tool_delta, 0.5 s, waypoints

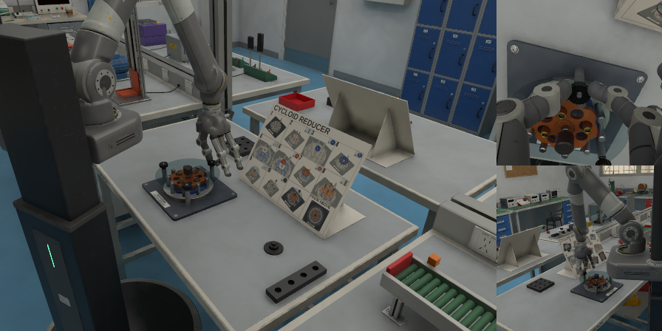R -109 625 1174, 0 100 1, 74 0 -67, 18, tips 0 -21 174, 30 97 175, 0 20 177, -30 100 175. Base. Camera 722, 1 48 87, 100 -2 0

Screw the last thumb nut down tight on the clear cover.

R500500500500499500482t500524489i500497501m500463481r500500500 B500500500
